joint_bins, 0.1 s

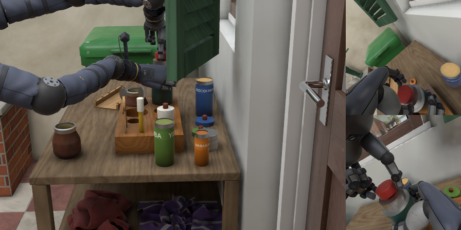R joints 66 -3 -79 66 10 -38 133, 657 241 881, 23 87 -44, 97 -26 0, 64, tips 15 7 125, 21 86 125, 4 86 125, -12 86 122, -27 82 109. L joints 103 20 -103 60 74 -109 120, 657 245 957, 0 0 -100, -6 -100 0, 52, tips 15 -13 124, 24 -80 125, 7 -80 125, -10 -40 66, -21 -39 59. Torso joints 586. Base. Camera 660 -1322 1321, 2 94 -35, 100 -3 -1

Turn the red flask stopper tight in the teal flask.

128 128 128 128 128 128 128 132 128 128 128 128 128 128 128 128 128 128 128 128 128 128 128 128 127 128 127 128 128 129 138 128 128 128 128 128 128 128 128 128 128 128 128 128 128 128 128 128 128 128
